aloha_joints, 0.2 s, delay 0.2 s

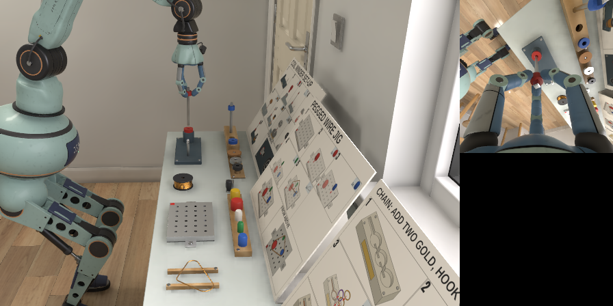R joints 18 12 98 4 60 40, 438 -141 938, 0 0 -100, 50 -87 0, 16, tips 0 -15 146, 14 8 146, -14 8 146. Torso joints 156. Base. Camera 482 -1576 1357, 6 91 -40, 100 -5 2
[0.314, 0.209, 1.708, 0.064, 1.041, 0.706, 0.11, 0.000, -0.015, 0.146, 0.014, 0.008, 0.146, -0.014, 0.008, 0.146, 0.156, 0.000, 0.000, 0.000]

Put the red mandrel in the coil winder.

[0.319, 0.208, 1.721, 0.073, 1.025, 0.687, 0.01, 0.000, 0.000, 0.138, -0.005, -0.003, 0.135, 0.006, -0.003, 0.134, 0.156, 0.000, 0.000, 0.000]
